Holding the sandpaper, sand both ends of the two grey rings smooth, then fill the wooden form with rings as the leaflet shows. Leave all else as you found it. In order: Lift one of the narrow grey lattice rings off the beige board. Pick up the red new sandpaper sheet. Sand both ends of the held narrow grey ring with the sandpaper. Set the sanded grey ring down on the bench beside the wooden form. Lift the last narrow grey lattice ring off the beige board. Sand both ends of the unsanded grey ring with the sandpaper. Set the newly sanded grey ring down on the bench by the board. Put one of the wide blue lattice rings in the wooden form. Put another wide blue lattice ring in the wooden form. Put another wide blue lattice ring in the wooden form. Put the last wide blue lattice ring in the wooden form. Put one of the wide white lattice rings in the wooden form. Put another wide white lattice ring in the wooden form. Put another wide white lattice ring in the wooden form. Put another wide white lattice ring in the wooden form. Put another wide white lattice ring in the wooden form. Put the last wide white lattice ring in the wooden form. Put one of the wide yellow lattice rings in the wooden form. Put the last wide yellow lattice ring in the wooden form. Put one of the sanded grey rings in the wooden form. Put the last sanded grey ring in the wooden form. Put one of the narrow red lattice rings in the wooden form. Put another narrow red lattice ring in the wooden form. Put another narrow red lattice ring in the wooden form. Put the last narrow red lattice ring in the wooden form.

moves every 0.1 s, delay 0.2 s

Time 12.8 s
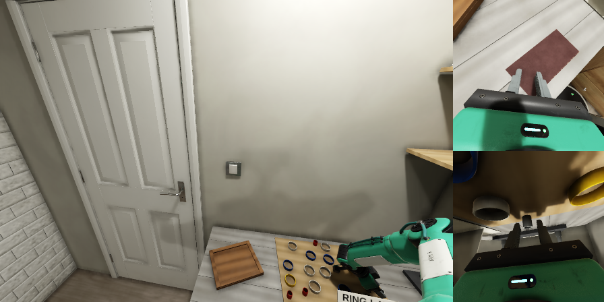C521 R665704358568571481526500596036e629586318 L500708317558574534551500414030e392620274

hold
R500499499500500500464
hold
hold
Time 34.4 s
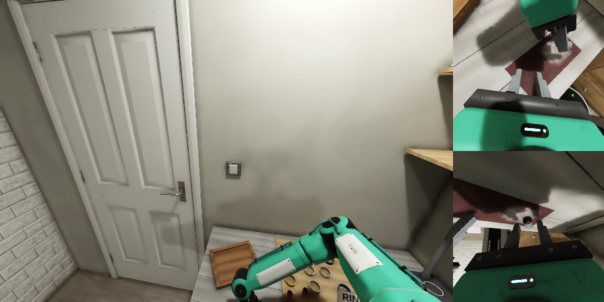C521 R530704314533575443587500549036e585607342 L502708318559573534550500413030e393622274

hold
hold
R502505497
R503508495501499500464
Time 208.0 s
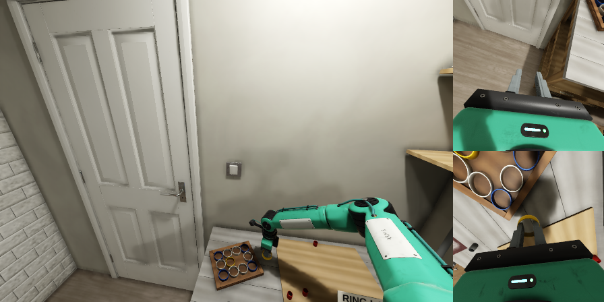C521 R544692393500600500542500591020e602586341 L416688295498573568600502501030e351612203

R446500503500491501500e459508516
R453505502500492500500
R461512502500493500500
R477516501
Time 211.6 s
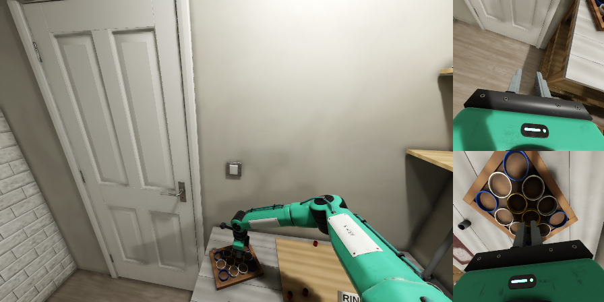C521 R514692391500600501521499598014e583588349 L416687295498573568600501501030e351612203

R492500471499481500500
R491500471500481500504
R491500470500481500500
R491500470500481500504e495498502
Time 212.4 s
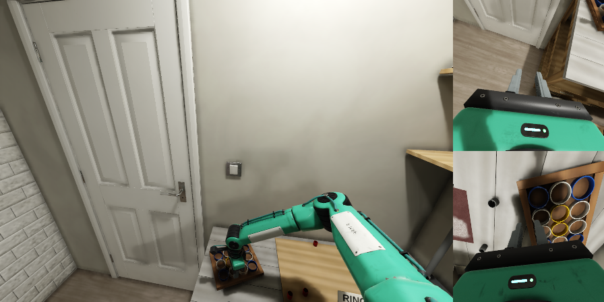C521 R507692368500600501467499595029e583587349 L416688295498573568600501501030e351612203

R492501470499481500500
R492501471500482500503
R493505475500484500500
R494509479500486500500e488505502
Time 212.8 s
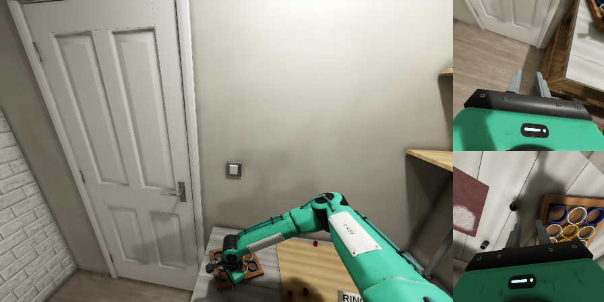C521 R503693356500600500443500582036e582588349 L416688295498573568600501501030e351612203

R496514486500491500500e489505502
R498514493
R500510497
hold
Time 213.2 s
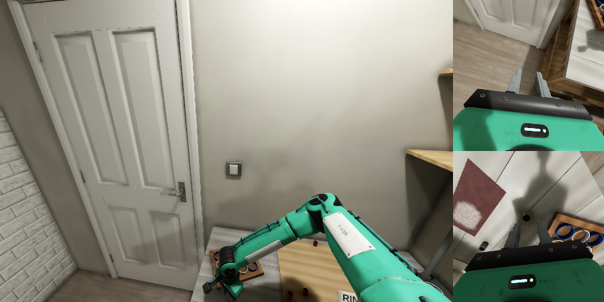C521 R501697349500600500430500571036e578590350 L416687295498573568600501501030e351612203

hold
hold
hold
hold
R501500500
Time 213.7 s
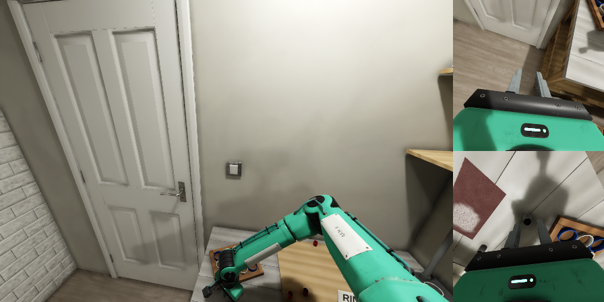C521 R501699349500600500430500571036e577591350 L416687295498573568600501501030e351612203

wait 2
R501499499
hold
R501500499
R501504498
R501509496
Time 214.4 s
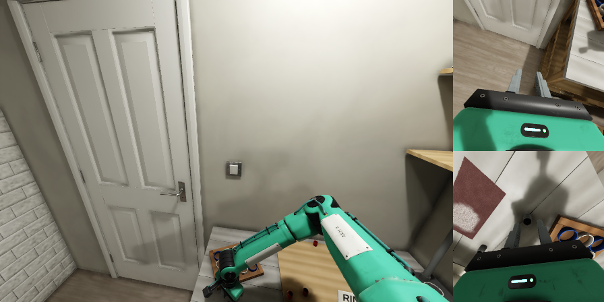C521 R501699349500600500430500571036e577591350 L416687295498573568600501501030e351612203

R501512496
R501511498
R500508500
R500504500
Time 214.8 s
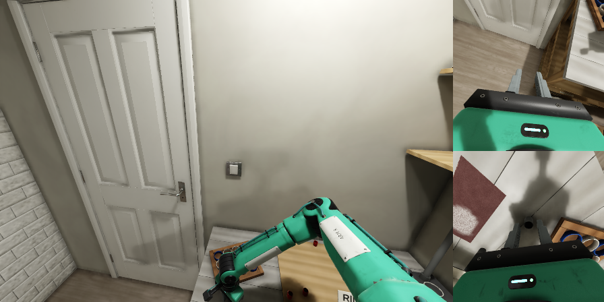C521 R501704348500600500430500571036e576594349 L416687295498573568600501501030e351612203

R500501499
hold
R501500499500500500464
hold
hold
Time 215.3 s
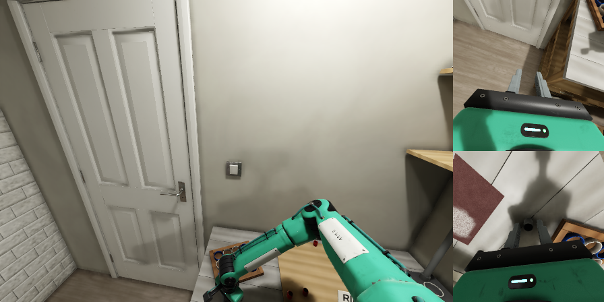C521 R501705348500600500430500571035e576595349 L416687295498573568600501501030e351612203

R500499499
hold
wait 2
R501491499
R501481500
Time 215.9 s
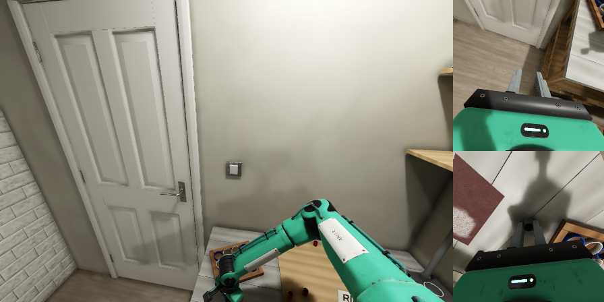C521 R501705348500600500430500571020e576595349 L416687295498573568600501501030e351612203

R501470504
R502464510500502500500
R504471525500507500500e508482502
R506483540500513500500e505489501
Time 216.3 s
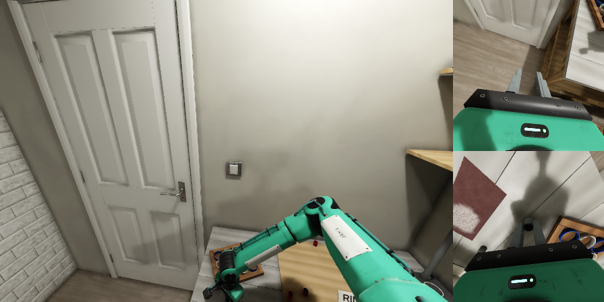C521 R501696349500600500430500572021e580589350 L416687295498573568600501501030e351612203

R507492549500515500500e500495501
R507496551500515500500e497498501
R507497551500515500500e495501501
R507497551501516500500e491502502
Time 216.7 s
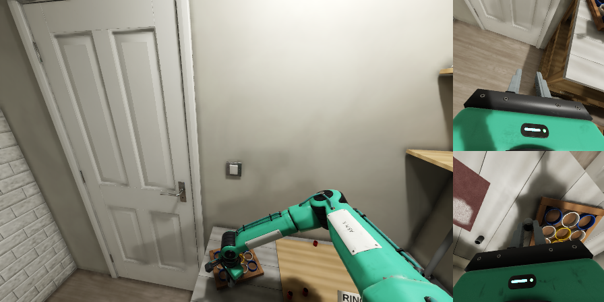C521 R504690369500600500446500584020e581585350 L416687295498573568600501501030e351612203

R508497551501515500500
R507497550501515500500
R507504542500513500500
R505511532501510500500
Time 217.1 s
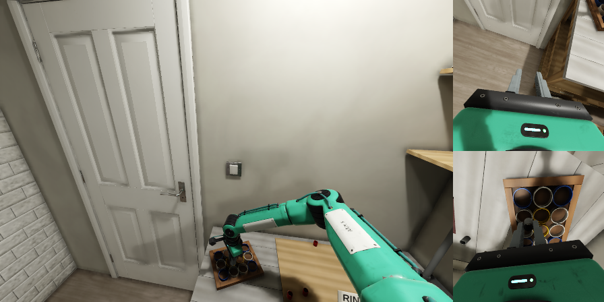C521 R507689388500600500464500593020e577587351 L416687295498573568600501501030e351612203

R503516517501505500500
R501516505
R501509500
R500503499
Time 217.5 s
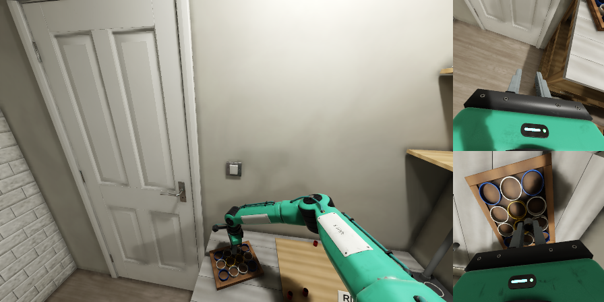C521 R508694399500600499475501597020e572592350 L416687295498573568600501501030e351612203

R500499499
hold
hold
hold
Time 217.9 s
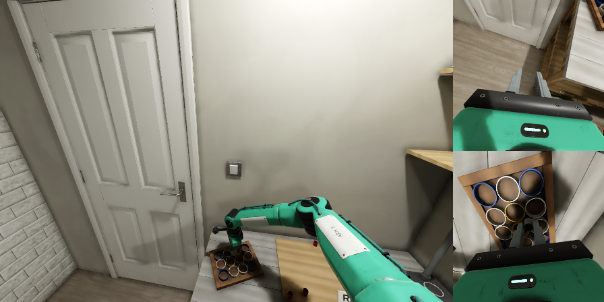C521 R508696399500600500475500597020e572593350 L416687295498573568600501501030e351612203

R500500498
R500502498
R500504497
R500504498
R500504499
R501504499e494502501
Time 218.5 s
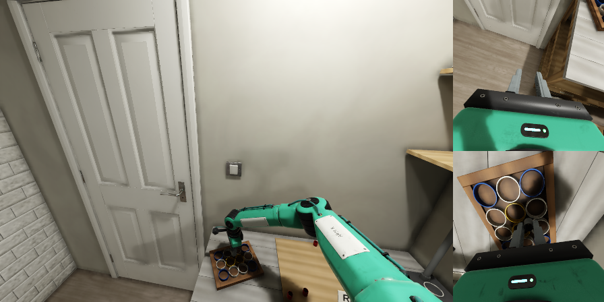C521 R508697399500600500475500597020e571594350 L416687295498573568600501501030e351612203

R501505499
R501504500
R501504499
R500504499
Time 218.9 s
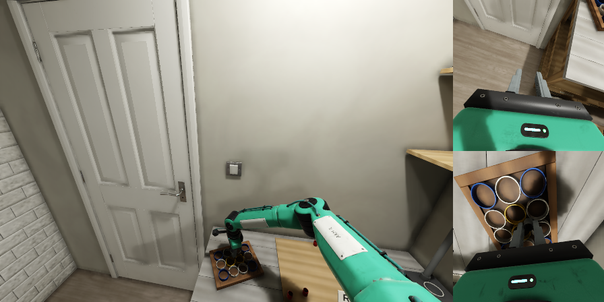C521 R508699399500600500475500597020e570594350 L416687295498573568600501501030e351612203

R500503499
R500501499
R501500499500500500510
R501499499500500500504
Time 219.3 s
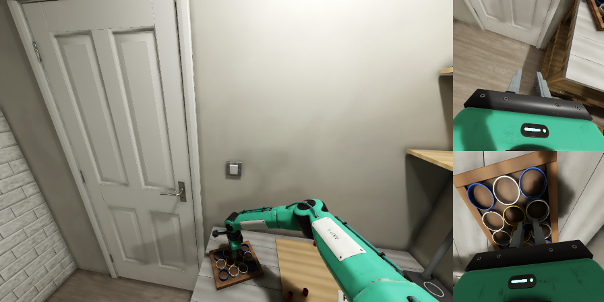C521 R508701399500600500475500597020e569595350 L416687295498573568600501501030e351612203

hold
hold
R500499499
hold
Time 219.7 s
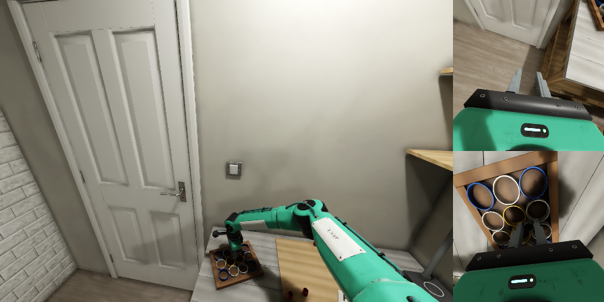C521 R508701399500600500475500597024e569595350 L416687295498573568600501501030e351612203

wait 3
R501490499500500500507
R501479498
R505469491500498500500
R511467480500496500500e526476500
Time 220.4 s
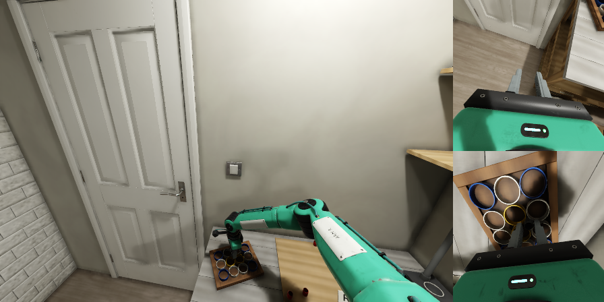C521 R508697399500600500475500597031e571593350 L416687295498573568600501501030e351612203

R519478466500493500500e534479496
R525493456500490500500e537487492
R529503450500489500500e537494489
R529504450499489500503e534495488
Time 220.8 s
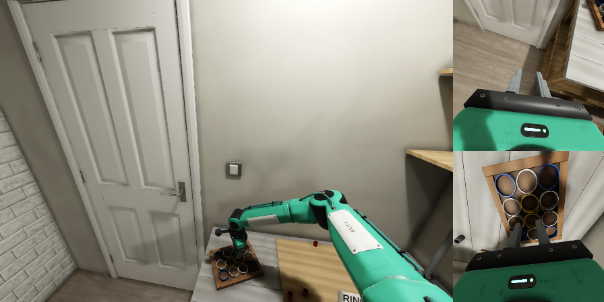C521 R515689386500600501466500594031e585585349 L416687295498573568600501501030e351612203

R528504449499488500500e532496487
R528504449499488500500e531497486
R528503449500489500500e530497485
R528503449500489500500
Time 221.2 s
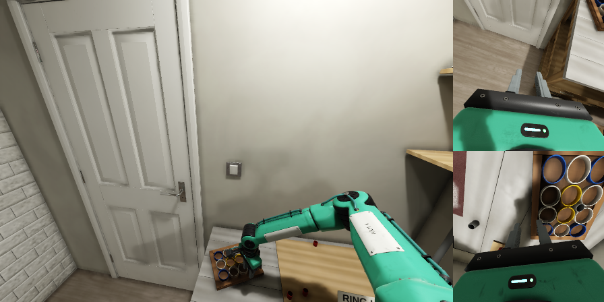C521 R528691363500600500449500586034e600583343 L416687295498573568600501501030e351612203

R528503449499489500500
R527504450499489500503
R525507454500489500500
R522512460500490500500
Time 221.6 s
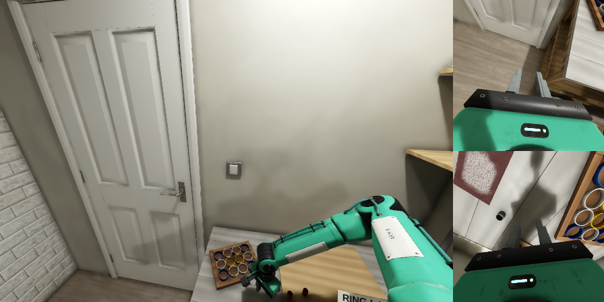C521 R538692345500600500437500578037e612582336 L416687295498573568600501501030e351612203

R515516473499494500500e505505495
R507516487
R502510497
R500503499
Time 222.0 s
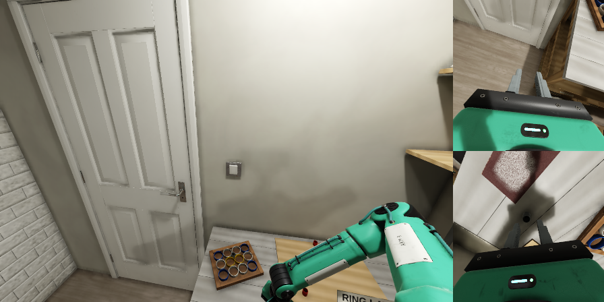C521 R544698334500600500430500571037e616584333 L416687296498573568600502501030e351612204

R500500499
hold
hold
hold
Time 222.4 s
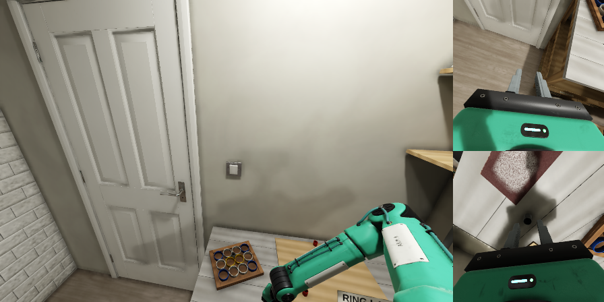C521 R544700333500600500430500572037e616585333 L416687296498573568600502501030e351612203

R500504499
R499509498
R499511497
R499510498
R500507498
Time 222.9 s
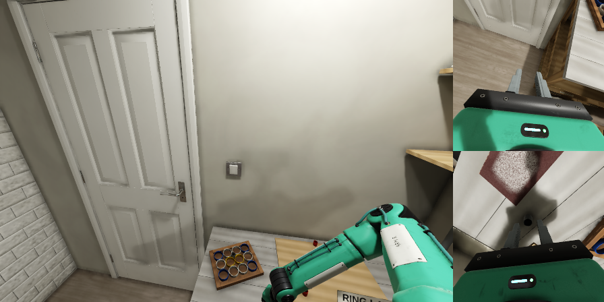C521 R544702333500600500430500571037e614587333 L416687295498573568600502501030e351612203

R500504499
hold
hold
R500499499501500500463
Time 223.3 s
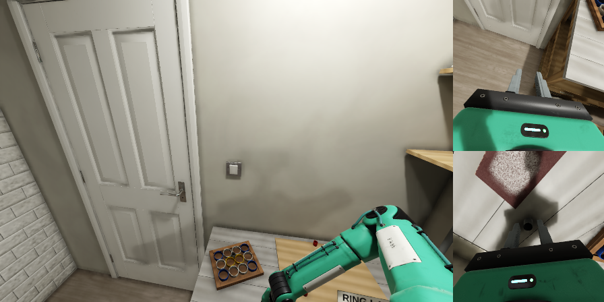C521 R544705333500600500430500572037e613588334 L416687295498573568600502501030e351612203

hold
hold
hold
hold
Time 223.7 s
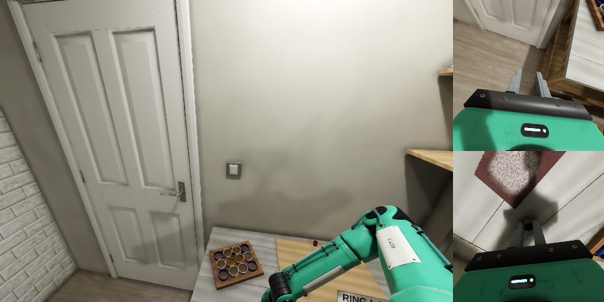C521 R544705333500600500430499572020e613588333 L416687295498573568600502501030e351612203

hold
R500491499
R500482500
R498470503
R494464509500501500500
R486471523499506500500e495486507
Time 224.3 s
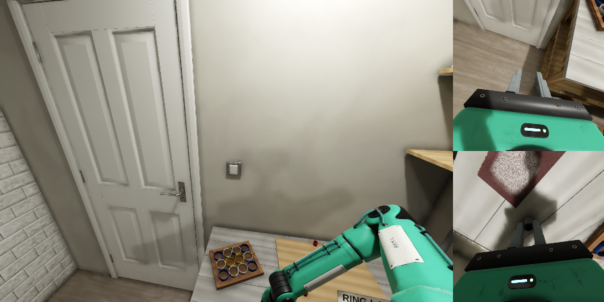C521 R544700333500600501430499572020e616585332 L416687295498573568600502501030e351612203

R478484536499511500500e481492516
R473493543500513499500
R472496544501513500500
R473497544501512500500
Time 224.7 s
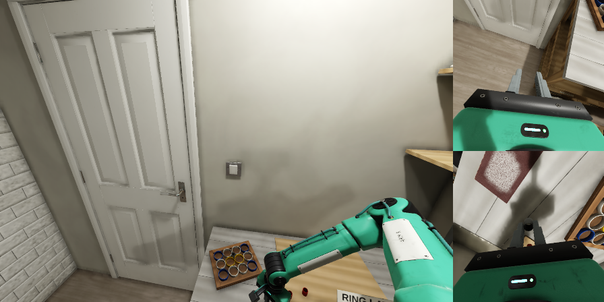C521 R537690344500600500438500579020e611581337 L416687296498573568600502501030e351612204

R474497544500512500500
R473497544500512500500e468502517
R473497544501513500500e467502516
R473497544501513500500e467504514
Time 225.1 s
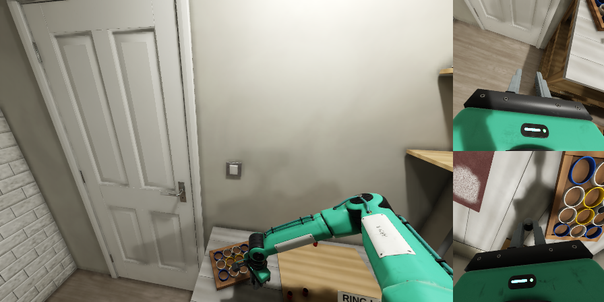C521 R524690365500600499455501589020e599583344 L416688295498573568600502501030e351612203

R474498542501512500500e466507512
R478504537501510500500e467510510
R484512527501508500500e471513507
R491516515
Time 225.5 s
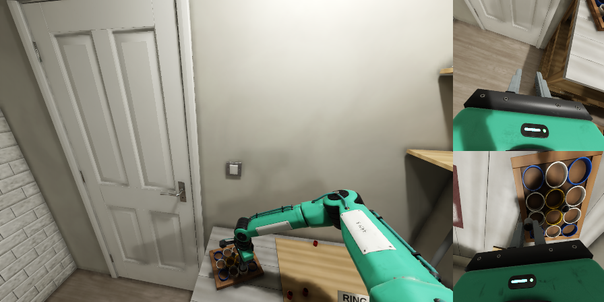C521 R514690383500600500471500596020e585585349 L416687295498573568600501501030e351612203

R497515505
R501510499
hold
hold
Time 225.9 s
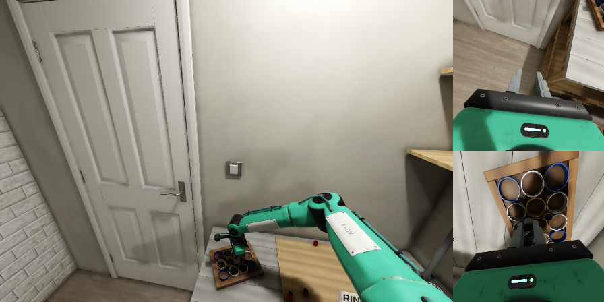C521 R511695387500600500475500597020e580589349 L416687295498573568600501501030e351612203

hold
hold
R500501500
R500503500
R501504499
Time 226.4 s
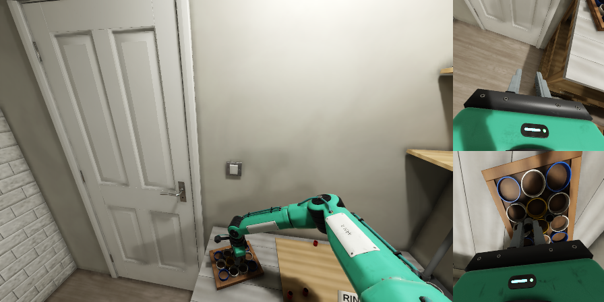C521 R511696387500600500475500597020e580590349 L416687295498573568600501501030e351612203

R501504499
R501504499
R500504499
R500504499
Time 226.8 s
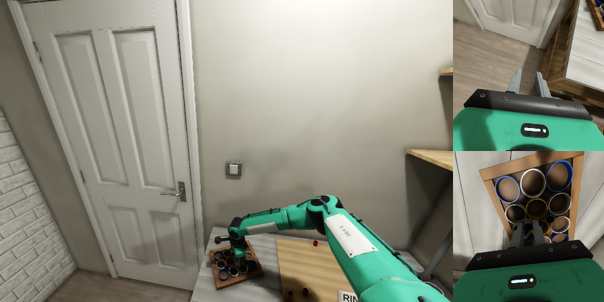C521 R511698387500600500475500597020e579591349 L416687295498573568600501501030e351612203

R500504499
R500504499
R500504499
hold
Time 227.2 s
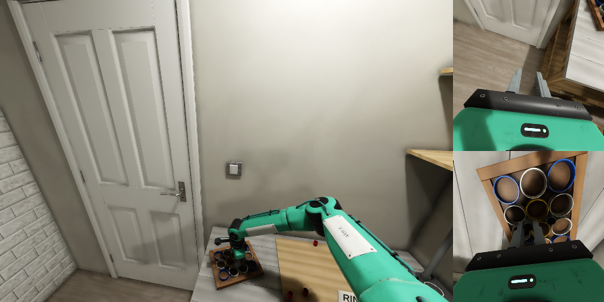C521 R511700387500600500475500597020e578592349 L416687295498573568600501501030e351612203

R501501499500500500510
R501500499500500500504
hold
hold
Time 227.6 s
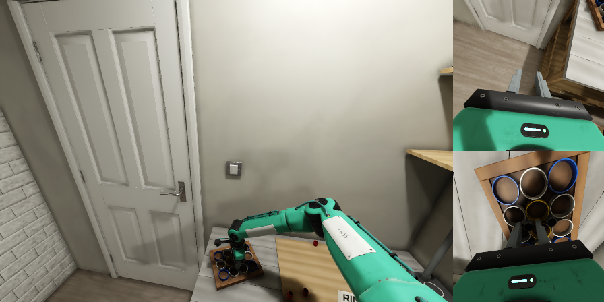C521 R512701387500600500475500597024e578593349 L416687295498573568600501501030e351612203

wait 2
R500490499500500500507
R502479498500501500500
R509469495e518481499
R520467489500503500500e526478497
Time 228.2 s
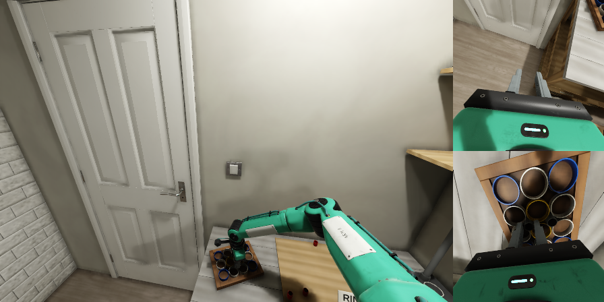C521 R512697387500600500475500597031e580591349 L416687295498573568600501501030e351612203

R533478480500505500500e536483491
R544493474500506500503e541490486
R549501471499506500500e543493482
R550502471499507501500e543494479
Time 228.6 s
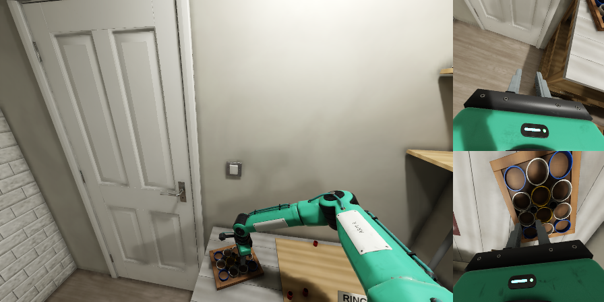C521 R522689381500600501480499598034e595583346 L416688295498573568600501501030e351612203

R550502470500507500500
R549502471500507500500
R549502471499506500500
R549503471499506500503
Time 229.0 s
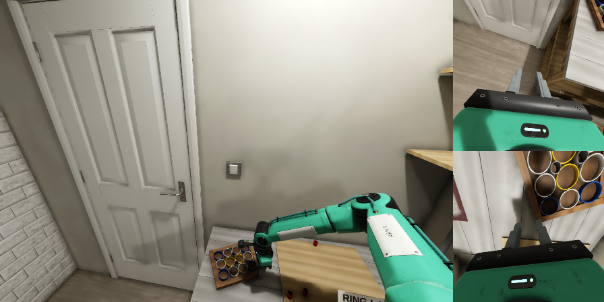C521 R544690368500600501491499600034e613580335 L416687295498573568600501501030e351612203

R545506473500507500500
R539510476500506500500
R525514485e510498490
R512515492500501499500
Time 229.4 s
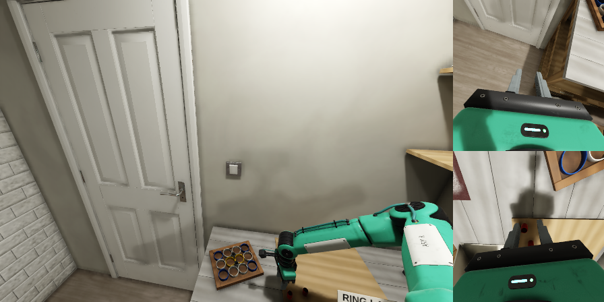C521 R561692358499600500499500600037e627579323 L416687295498573568600502501030e350612203

R502510498
hold
hold
hold
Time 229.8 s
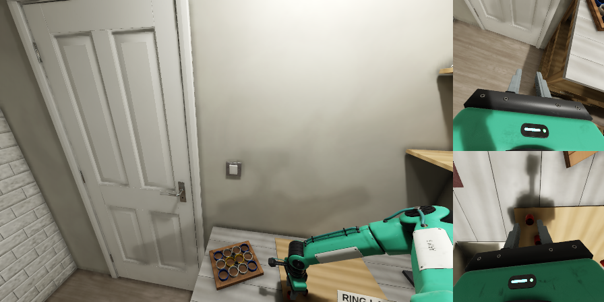C521 R566697356500600500501500600037e627579323 L416687296498574568600502501030e351612203

hold
hold
hold
R499499499
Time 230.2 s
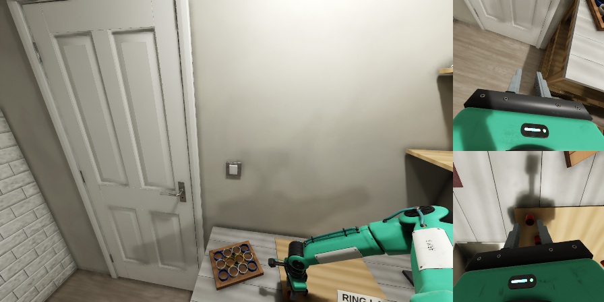C521 R566697356500600500501500600037e627579323 L416687295498573568600502501030e351612203

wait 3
R500504500
R500510501
R501512501
R501510501
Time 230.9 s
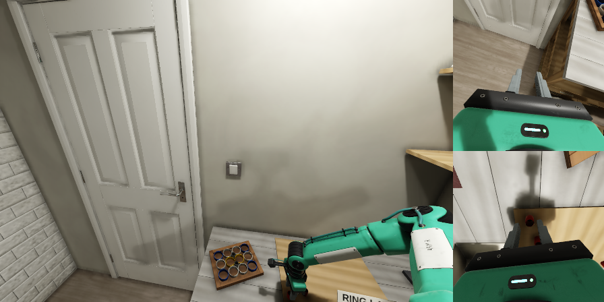C521 R566700356500600500501500600037e626580324 L416687296498573568600502501030e351612203

R500507500
R500504499
hold
hold
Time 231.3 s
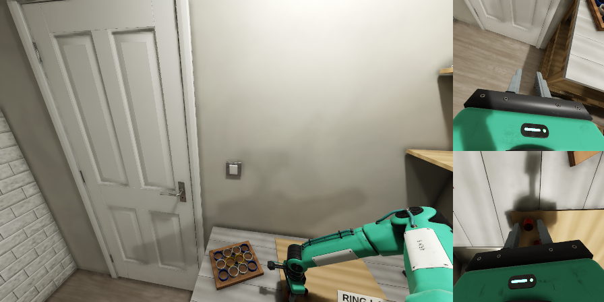C521 R566703356500600500501500600037e624582325 L416687295498573568600502501030e351612203

R500499499500500500463
hold
hold
hold
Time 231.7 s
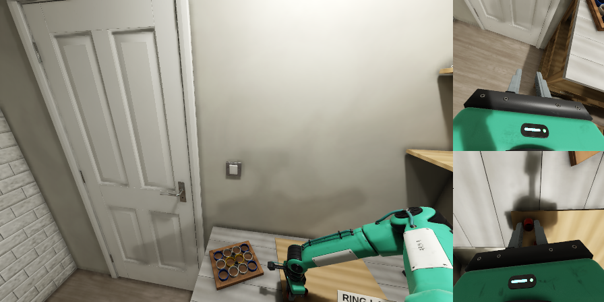C521 R566703356500600500501500600020e624582325 L416687295498573568600502501030e351612203

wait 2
R500490499
R499480500
R494468502500501500500
R486463506
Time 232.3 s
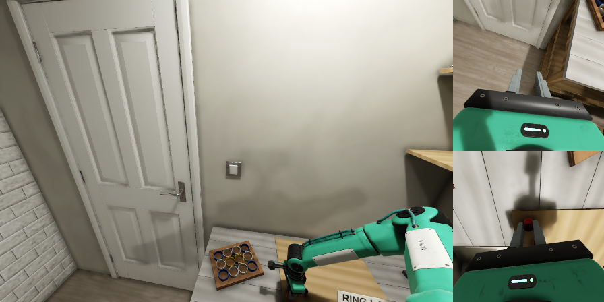C521 R566699356500600500501500600020e626580324 L416687295498573568600502501030e351612203

R472472515500503500500
R459487522500505500500e472502527
R451496526500505500500e461507534
R450499527500505500500e459509532
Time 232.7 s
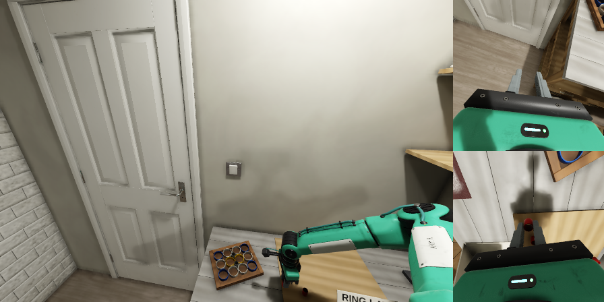C521 R555689363500600500505500600020e622579328 L416687296498573568600502501030e350612204

R452499526501505500500e458509529
R452498525501505500500e458508526
R451497525501505500500e456508524
R452499525500505500500e454509522
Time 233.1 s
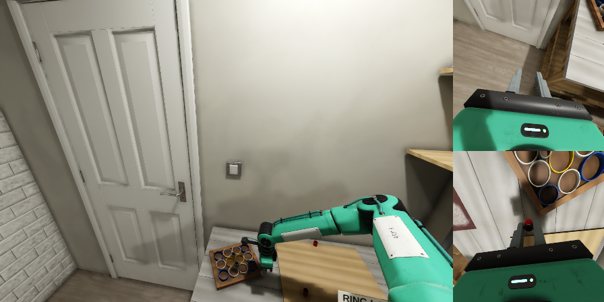C521 R535689374500600500512500599020e605582340 L416687295498573568600502501030e351612203

R451499527501505501500e452509520
R452499526501505501500
R452498526501505500500
R453499525500505500500
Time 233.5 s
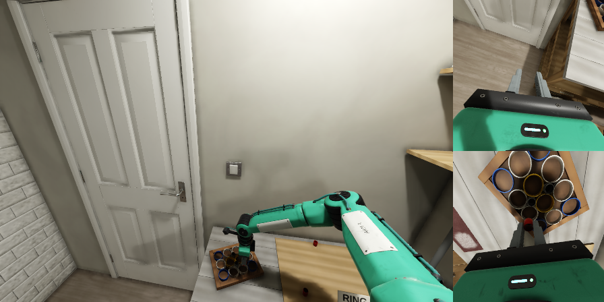C521 R512688386500600500521500598020e586585348 L416687295498573568600502501030e351612203

R459505522500505500500
R468512517501504500500
R482517509
R494516503e484510499
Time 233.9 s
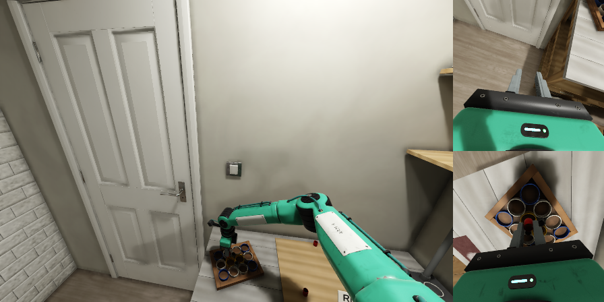C521 R496692395500600500527500596020e568591351 L416687295498573568600501501030e351612203

R501511499
hold
hold
hold
